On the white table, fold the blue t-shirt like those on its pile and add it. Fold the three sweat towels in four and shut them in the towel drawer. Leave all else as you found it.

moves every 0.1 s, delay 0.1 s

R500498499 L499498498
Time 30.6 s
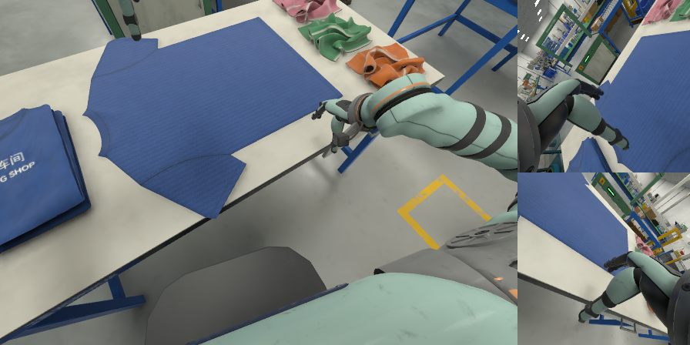C563 R538601330500600500470500595081t513490603i518589604m503590605e616567285 L450548341500600500530500405081t513510603i518411604m503410605e398531281 E482554

E509499
E532495
E565491
E597486
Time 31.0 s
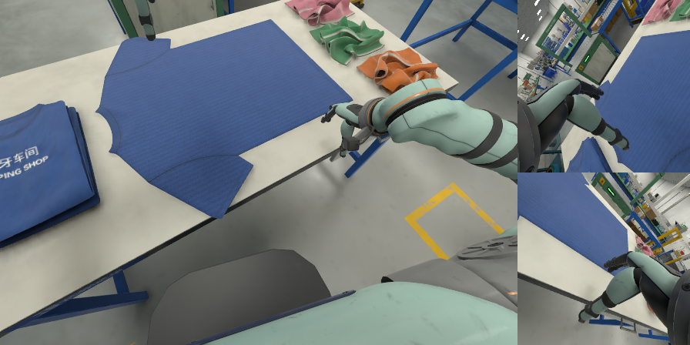C562 R546601327500600500477500597081t513490603i518589604m503590605e620567275 L458548344500600500523500403081t513510603i518411604m503410605e402531288 E487553

L499499499 E621483
E633481
E630482
E612484
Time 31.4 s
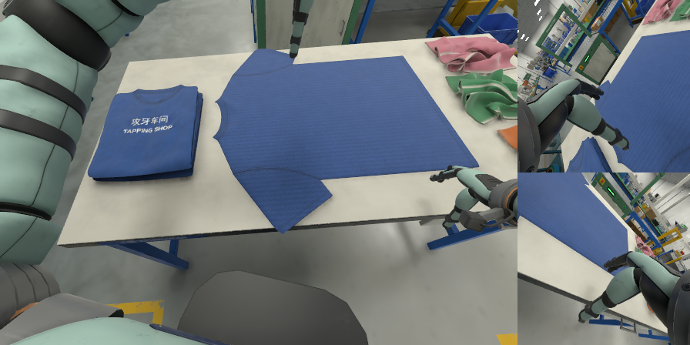C558 R584601288500600500528500596081t513490603i518589604m503590605e623567207 L517549346500600500472500404081t513510603i518411604m503410605e440532325 E517549

E582488
hold
hold
hold
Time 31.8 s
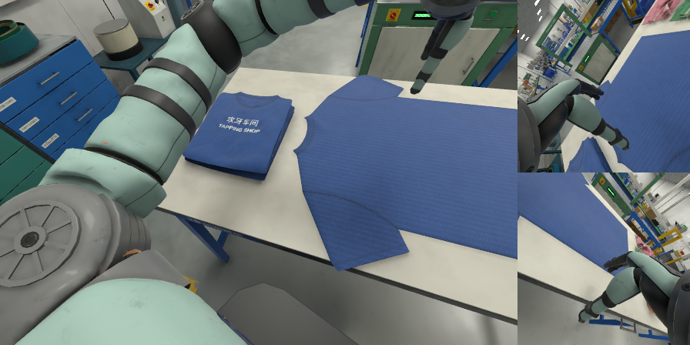C553 R598602254500600500558500581081t513490603i518589604m503590605e607568164 L553549331500600500441500419081t513510603i518411604m503410605e474533337 E536546

hold
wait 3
E497500
E482498
E455495
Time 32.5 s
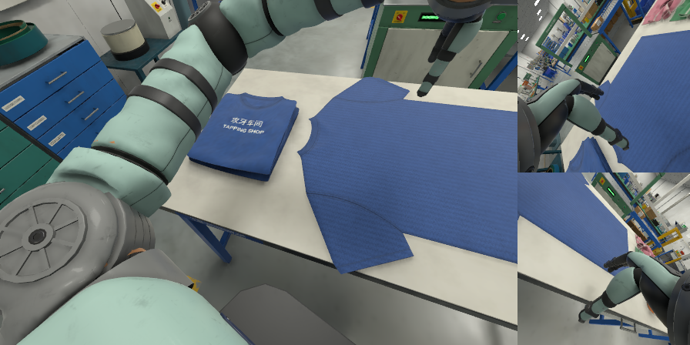C553 R598602253500600500559500581081t513490603i518589604m503590605e607568164 L554550331500600500441500419081t513510603i518411604m503410605e475533337 E537546

E423492
E393488
E369486
E354484
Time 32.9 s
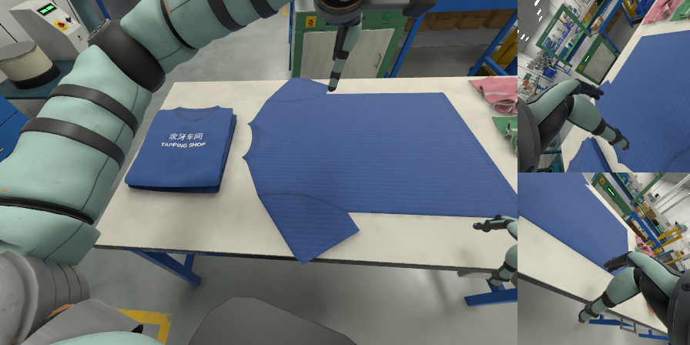C553 R584603287500600500528500596081t513490603i518589604m503590605e623569206 L517550345500600500472500404081t513510603i518411604m503410605e440533324 E517543

E349483
E355484
E370485
E394488
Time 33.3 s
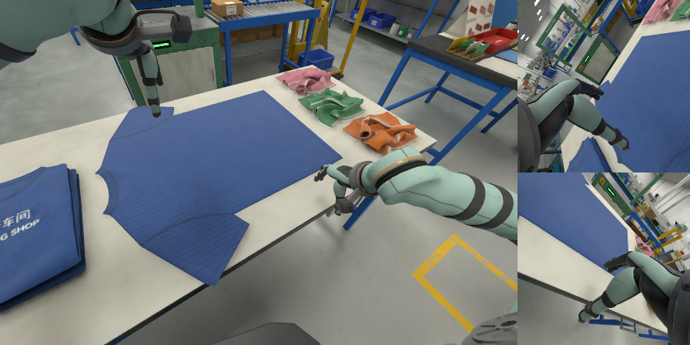C548 R534604329500600500465500594081t513490603i518589604m503590605e614571287 L445552335500600500535500406081t513510603i518411604m503410605e396535272 E479539

E424492
hold
hold
hold
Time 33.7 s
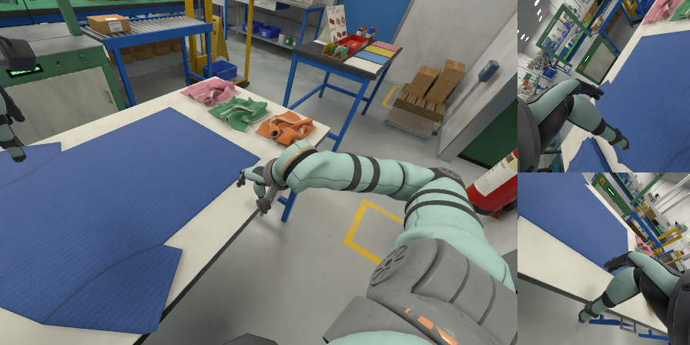C545 R501606336500600500437500578081t513490603i518589604m503590605e590572322 L415553314500600500563500422081t513510603i518411604m503410605e388537239 E461537

hold
hold
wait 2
B500499501
B502493503
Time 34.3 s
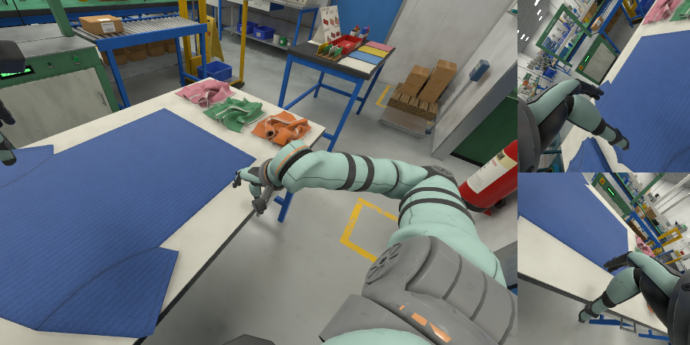C544 R500606336500600500436500577081t513490603i518589604m503590605e589572323 L414553313500600500564500423081t513510603i518411604m503410605e388537237 E460537

B504483508
B506473513
B509464517
B512455521
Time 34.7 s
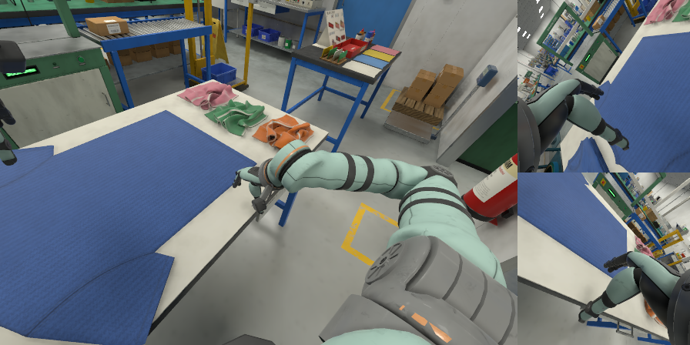C544 R500606337500600500436500577081t513490603i518589604m503590605e589572322 L414553313500600500564500423081t513510603i518411604m503410605e388537238 E460537

B513448525
B515443527
R501499499 B516439529
B516437530
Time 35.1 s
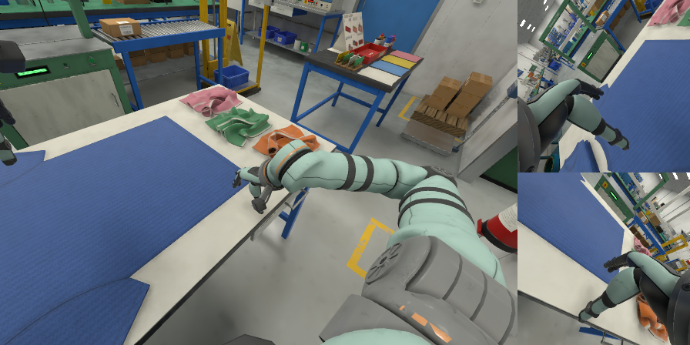C544 R500606336500600500436500577081t513490603i518589604m503590605e588572319 L414553313500600500564500423081t513510603i518411604m503410605e386537236 E460537

B516437530
B516439529
B515443527
B513448524
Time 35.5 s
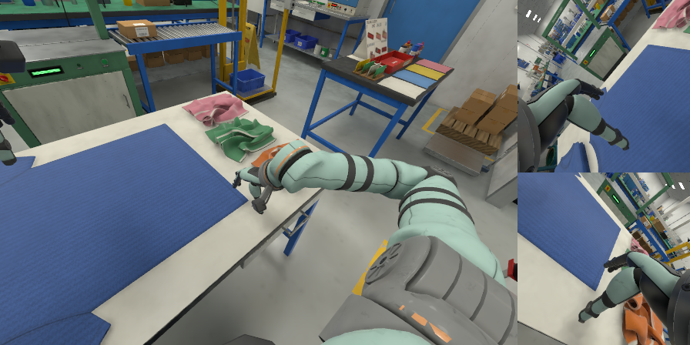C544 R500606336500600500436500577081t513490603i518589604m503590605e587572319 L413553313500600500564500423081t513510603i518411604m503410605e386537236 E460537

B511455521
B510463518
B507471514
B504482508
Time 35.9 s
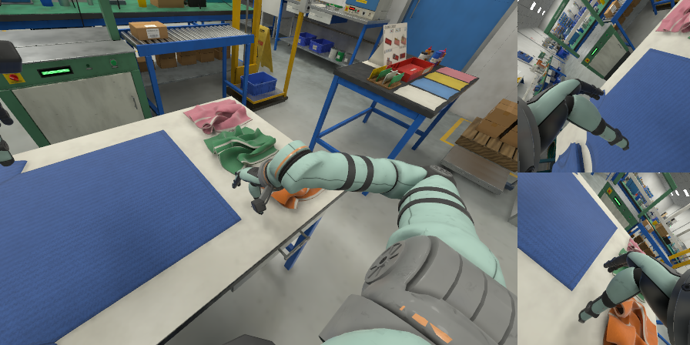C545 R499606335500600500436500577081t513490603i518589604m503590605e588572322 L413553312500600500564500423081t513510603i518411604m503410605e387537236 E460537

B502492503
hold
hold
hold
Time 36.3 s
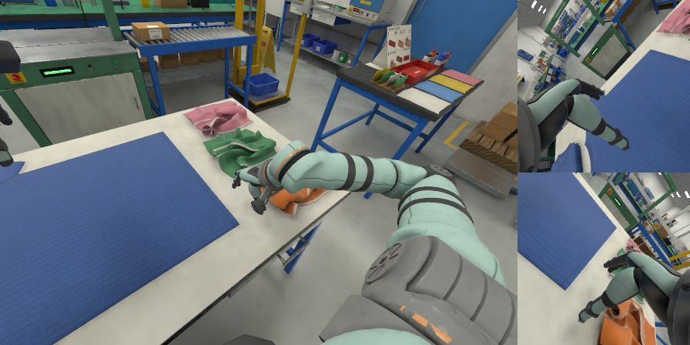C544 R500606335500600500436500577081t513490603i518589604m503590605e589572323 L413553312500600500564500423081t513510603i518411604m503410605e388537237 E460537

hold
hold
hold
hold
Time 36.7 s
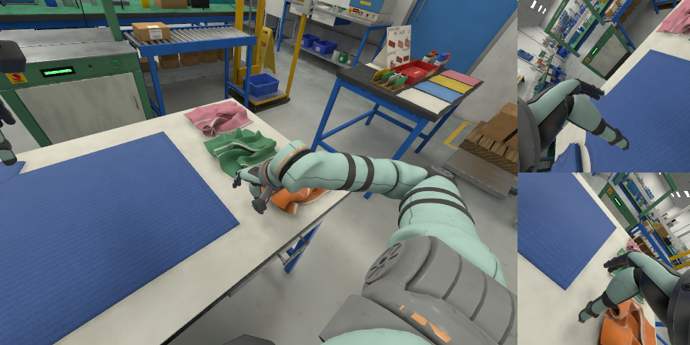C544 R500606336500600500436500577081t513490603i518589604m503590605e589572322 L414553313500600500564500423081t513510603i518411604m503410605e388537237 E460537

hold
E507501
E528508
E560517
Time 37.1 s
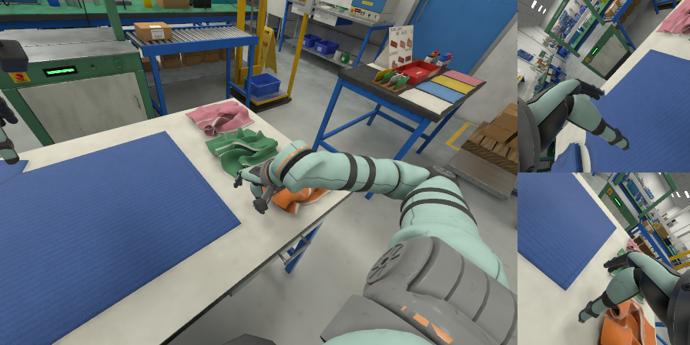C545 R502606336500600500438500578081t513490603i518589604m503590605e591572321 L415553314500600500562500422081t513510603i518411604m503410605e388537239 E461537

E592526
E611532
E613532
E597528
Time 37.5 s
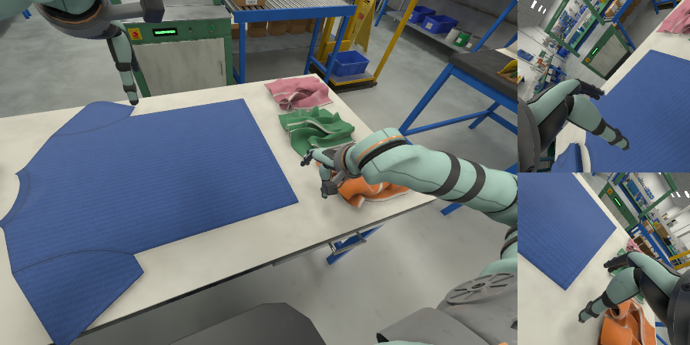C553 R540603327500600500472500596081t513490603i518589604m503590605e617569280 L452550339500600500528500404081t513510603i518411604m503410605e399534280 E483544

E565519
hold
hold
hold
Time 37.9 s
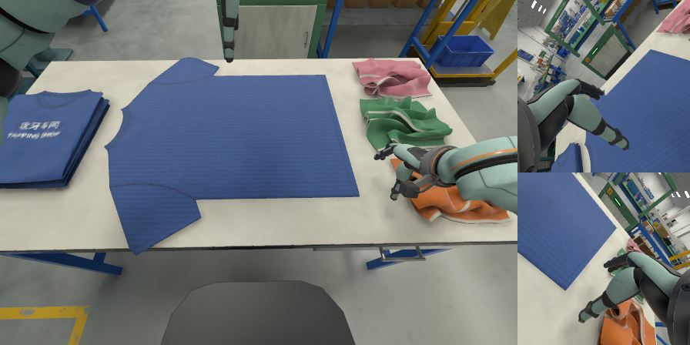C558 R565601312500600500499500600081t513490603i518589604m503590605e626568245 L483549348500600500501500400081t513510603i518411604m503410605e416532306 E500549

hold
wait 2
R498499499500497500500t500501500i500499500m500499500 L495502497500503500500t500499500i500501500m500501500
R497499499500494500500t500506501i500494501m500493500 L491506496500506500500t500494501i500506501m500507500
R496499500500492500500t500511501i500488501m500488500 L486511494500508500500t500489501i500512501m500512500
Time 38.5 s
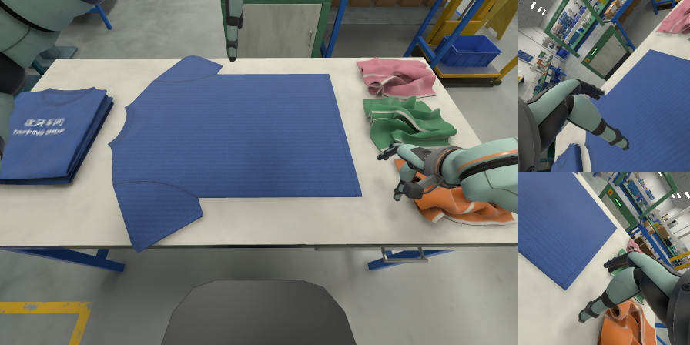C559 R565602311500600500498500600081t513490603i518589604m503589605e625568244 L483549348500600500498500400081t513510603i518411604m503411605e415533306 E500549

R495500500500489500500t500515501i500486501m500488500 L483515492500511500500t500485501i500514501m500512500
R494500500500487500500t500513500i500488500m500488500 L481517490500513500500t500487500i500512500m500512500
R494500500500486500500t500505500i500499500m500496500 L479519488500514500500t500495500i500501500m500504500
R494501500501485500500t500508500i500495500m500496500 L479520486500515500500t500492500i500505500m500504500
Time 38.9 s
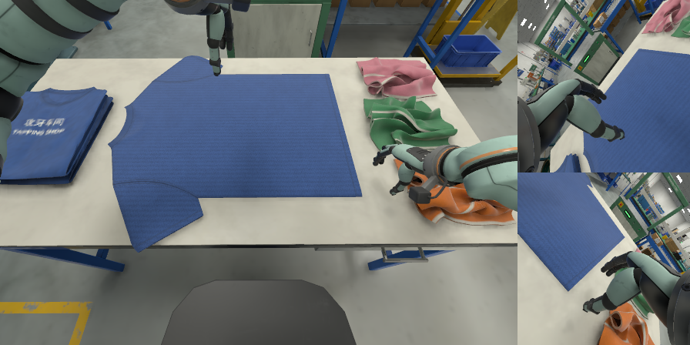C559 R563602312500600500482500598059t513504605i518574606m503576605e626569243 L477556345500600500482500402059t513496605i518426606m503424605e406542304 E500549

R494502500501485500500t500503500i500498500m500498500 L480521486499515500500t500497500i500502500m500502500e478533486
R494502499500485500500t500504500i500496500m500495500 L480521485499515500500t500496500i500504500m500505500e479533484
R495502500500485500500t500502500i500499500m500499500 L481521484500514500500t500498500i500501500m500501500e479530482
R494502500500485500500t501513498i500492499m500496499 L482521483500514500500t500487498i500508499m500504499e481528480
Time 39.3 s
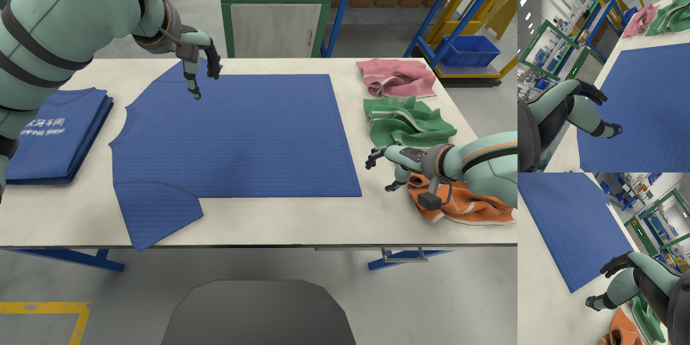C559 R561604312500600500459500591050t513509605i518571606m503572605e625571242 L468566339500600500460500409050t513491605i518429606m504428605e395556297 E500549

R494503500500485500500t500501500i500498500m500498500 L482521482499515500500t500499500i500502500m500502500e482527479
R495503500500485500500t500505500i500496500m500496500 L482521481499515500500t500495500i500504500m500504500e483526477
R495503500500485500500t499494500i500502500m500499500 L483522481499515500500t500506500i500498500m500501500
R494503499500485500500t500496500i500502500 L484521481499515500500t500504500
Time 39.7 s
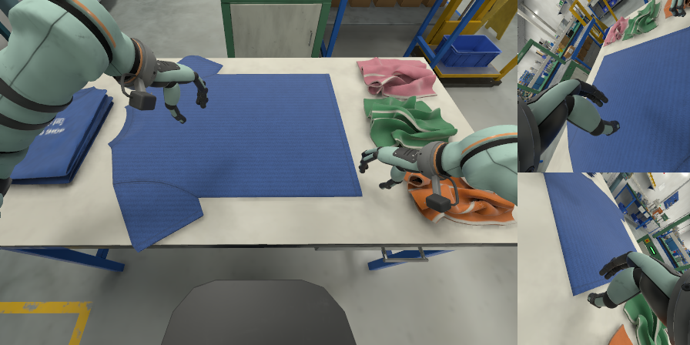C559 R559605313500600500439500579041t513515604i518567605m503569605e625572243 L460576331500600501440501420041t513485604i518433605m504431605e387569287 E500549

R494504499500485500500m500501500e496509507 L484522480500515501500i500498500m500499500
R495504500500485500500 L485522479500515501500
R495504500500485500500 L486522479499515500500
R495504499500485500500t500499500 L486521478499514500500t500501500e493520472
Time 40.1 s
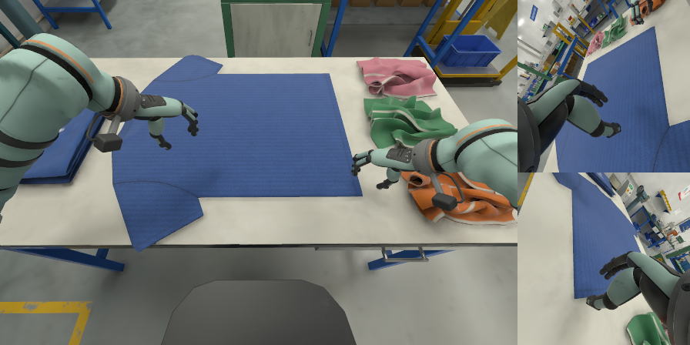C559 R556607313500600500422500563045t513511604i518568605m503568605e623575246 L453586322500600501423501436045t513489604i518432605m504432605e380578275 E500549

R495504499500485500500 L486522478500514500500e495520472
R495504499500485500500 L487522477500513500500e495517472
R494505500500486500500 L488522475499510501500e495515471
R495505500500486500500 L489522473499509501500
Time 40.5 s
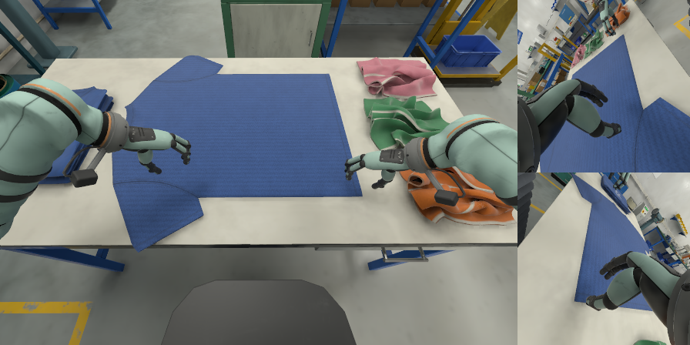C559 R554610313500600500410500543046t513510604i518569605m503569605e622577249 L447596313501600501411501454046t513490604i518432605m504432605e377587262 E500549

R495506499500485500500 L489523472500509500500
R495507499500485500500 L489523470500508500500
R495507499500485500500 L490523469500508501500e500512464
R496506499500486500500 L492521471499508501500e502511466
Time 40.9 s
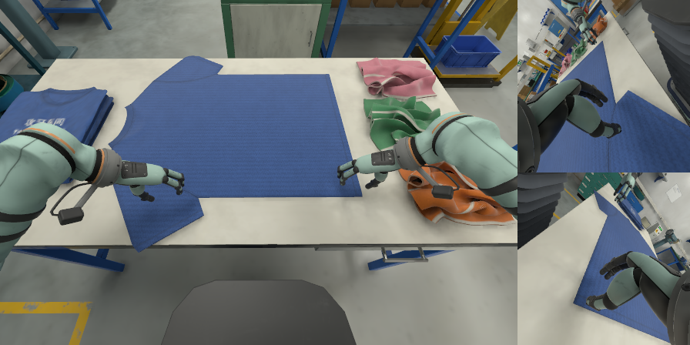C559 R552614313500600500402500521046t513510604i518569605m503569605e619580254 L442608301501600501406501466046t513490604i518432605m504432605e375593245 E500549

R497505500500488500500 L493518473499507500500e502508469
R497504500500491500500 L494514478500505500500e502505475
R498503499500494499500 L496510485500504501500e502503484
R499500499500497499500 L498504492
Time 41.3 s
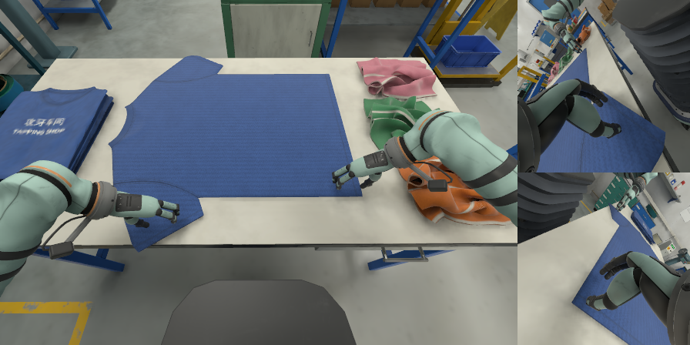C559 R550617313500600500400500502046t513510604i518569605m503569605e616582258 L439616289501600501403501476046t513490604i518432605m504432605e376597231 E500549

L500500497499501500500
hold
hold
L500499499
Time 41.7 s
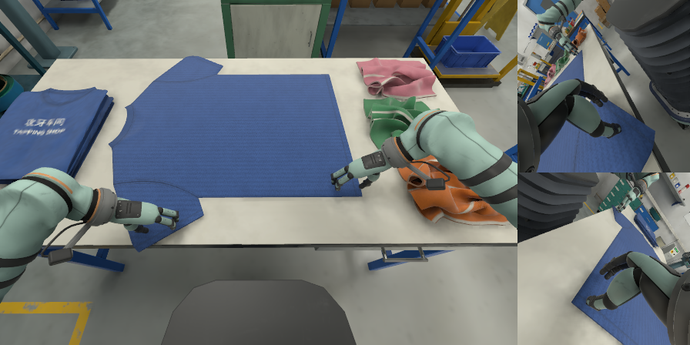C559 R550617313501600500400501499046t513510604i518569605m503569605e616582259 L439618288500600500402500479046t513490604i518432605m504432605e377598229 E500549

R500499499
L500498498
R500498498
hold
R500498499
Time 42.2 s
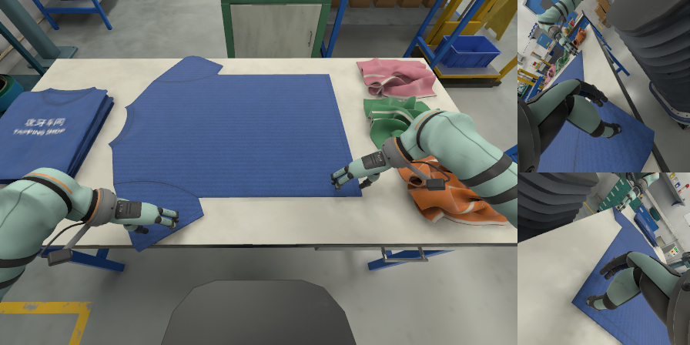C559 R550617313501600500400501499046t513510604i518569605m503569605e616582259 L439617287500600500402500479046t513490604i518432605m504432605e376597229 E500549

hold
hold
R500503500 L500502499500499501500
R500507501 L500506499500498501500
R500508501501500499500 L500507500500497501500
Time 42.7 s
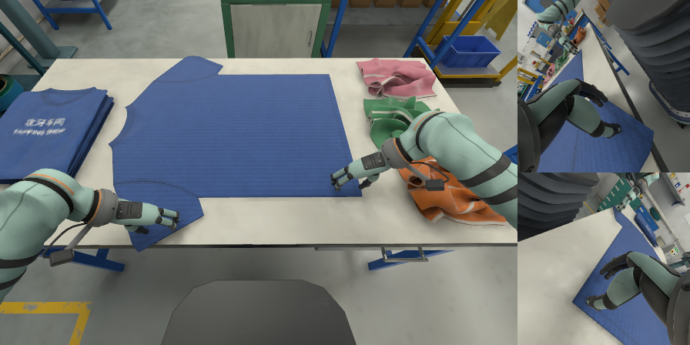C559 R550619314501600500400501499046t513510604i518569605m503569605e616582259 L439619287499600500403499478046t513490604i518432605m504432605e377598229 E500549

R500507500 L500507500500497501500
R500504500
L500500499
R500498499
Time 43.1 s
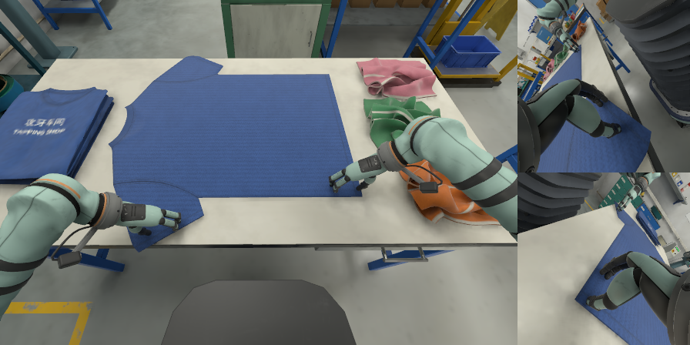C559 R550621314501600500400501499046t513510604i518569605m503569605e615584258 L439621288499600499403498475046t513490604i518432605m504432605e378599227 E500549

hold
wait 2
R500500499 L500500499
R500501499 L500501499
R500501499
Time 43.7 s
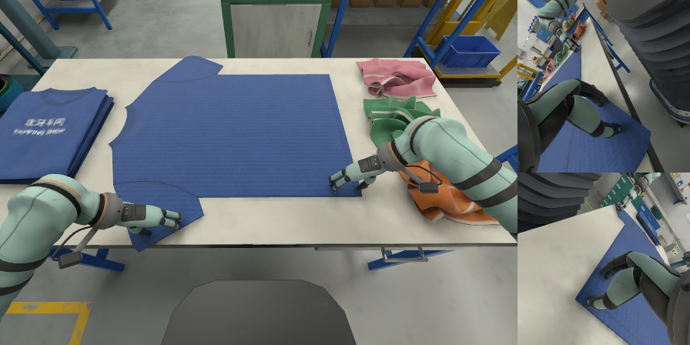C559 R550622314502600500400502499046t513510604i518569605m503569605e615584258 L439622287499600499403498475046t513490604i518432605m504432605e378599227 E500549

hold
hold
R500499499 L499500500
R500500499 L500501500
L500501499
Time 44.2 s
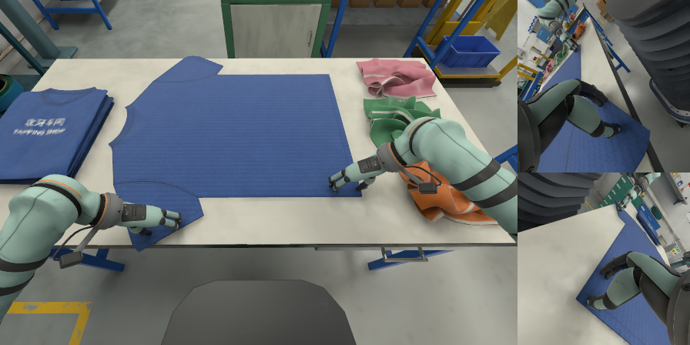C559 R550622314501600501400501499046t513510604i518569605m503569605e615585258 L439622288499600500403499475046t513490604i518432605m504431605e378600227 E500549

R500500499
hold
hold
R499500499t500505500i500495500m500495500 L501500500t500495500i500505500m500505500
R498500499 L502500500
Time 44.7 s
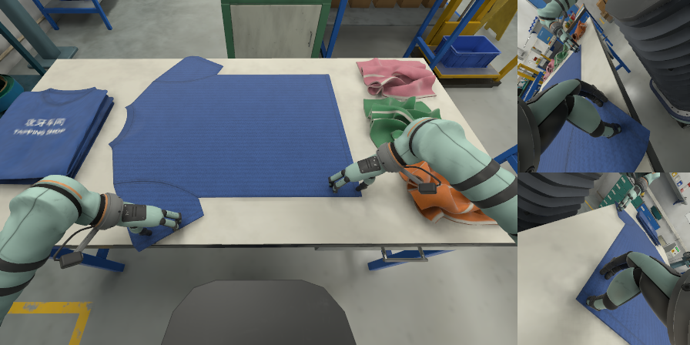C558 R550622314501600501400501499046t513510604i518569605m503568605e615585258 L439622288499600500403499475045t513490604i518432605m504432605e379600227 E500549

R497500500t500505500i500495500 L502500500t500495500i500505500
R497500500t500504500i500495500m500495500 L503500500t500496500i500505500m500505500
R497500499t500504500i500495500m500496500 L503500500t500496500i500505500
R497500499t500504500i500495500m500496500 L502500500t500496500i500505500m500504500
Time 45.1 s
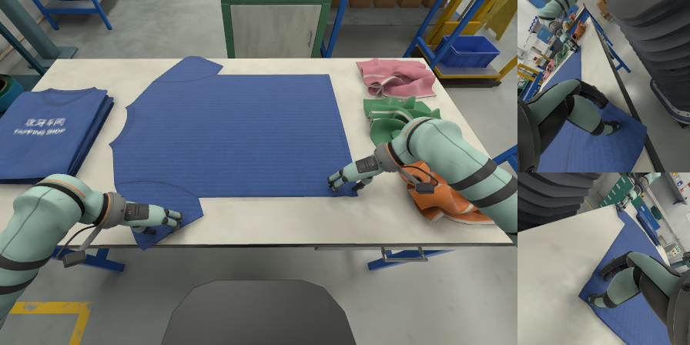C558 R549622314501600500400501499035t513515604i518563605m503563605e614585259 L440622288499600500403499475034t513485604i518438605m504438605e379600228 E500549

R498500499t500504500i500495500m500496500 L502500500t500496500i500505500m500504500
R498500499t500504500i500495500m500496500 L503500500t500496500i500505500m500504500
R497500500t500504500i500495500m500496500 L503500500t500496500i500505500m500504500
R497500500t500504500i500494500m500496500 L503501500t500496500i500505500m500504500
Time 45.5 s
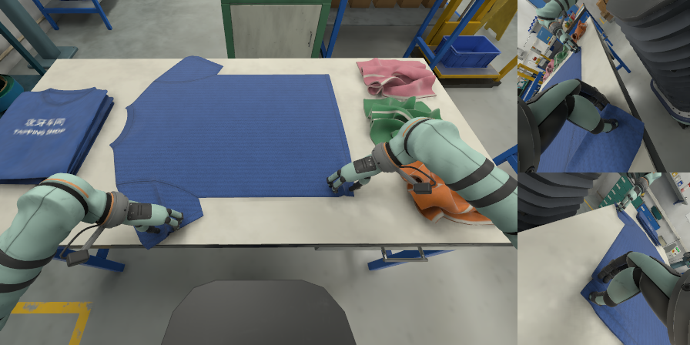C558 R548622314501600501400501499026t513519604i518557605m503558605e614585259 L441622288499600500403499475025t513480604i518443605m504443605e379601229 E500549

R498500499t500504500i500495500m500496501 Lt500496500i500505500m500504500
R498500499t500505500i500494500m500496501 L502500500t500496500i500505500m500504500
R497500499t500505500i500494500m500496500 L503500500t500495500i500505500m500504500
R497500499t500505500i500494500m500495500 L503501500t500495500i500505500m500504500
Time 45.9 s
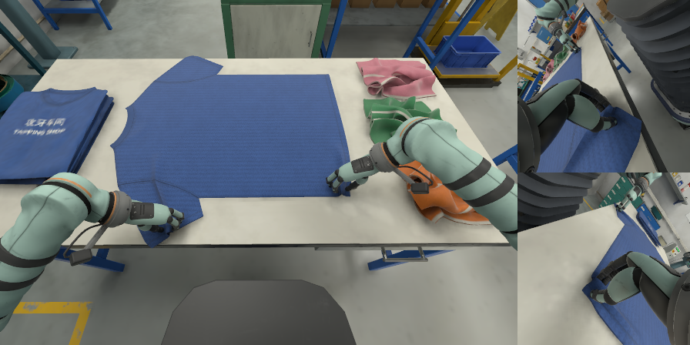C558 R546622314501600501400501499017t513523605i518551606m503553605e613586260 L442622289499600500403499475016t512477605i518449605m504447605e379601230 E500549

R497500499t500505500i500494500m500495500 L503500500t500495500i500505500m500504500e505505501
Rt500505500i500493500m500495500 L502500500t500495500i500505500m500504501e504505501
R499501500t500506500i500493499m500495500 L501501499t500495500i500505500m500504500
Rt500506500i500493498m500495500 Lt500494500i500505500m500504500
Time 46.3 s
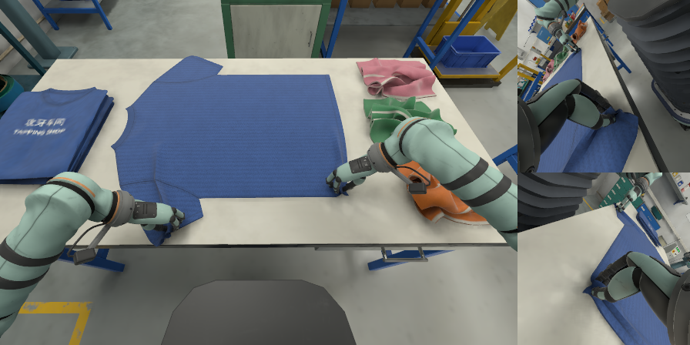C558 R545622314501600501400501499007t513527605i518545606m503547605e613586261 L443622289499600500403499475006t512472605i518454605m504452605e381602231 E500549

Rt500507499i500494498m500495500 Lt501494500i500505499m500505500
R500501499t500503499m500494499 Lt501493499i500506498m500505500
Ri500499500m500493499 Lt501497499m500506500
Rt501510498i499496499m500497499 Li500501500m500506500
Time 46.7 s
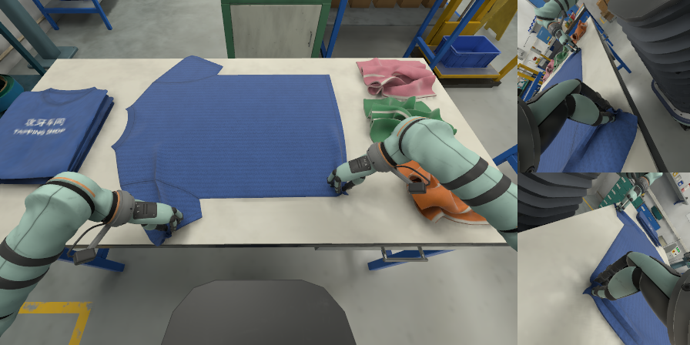C558 R545622314502600501400502499004t512527606i518543606m503544606e613586261 L443622289499600500403499475002t512470606i518457606m504456606e381602231 E500549

Rt502521493i498489495m501495496 Lt501489497i499505498m500503498
Rt503531486i498482491m501492494 Lt502477492i498512495m500505496
Rt504534483i498479489m501490494 Lt504467485i498518491m501508494
Lt505466483i499520489m501510494
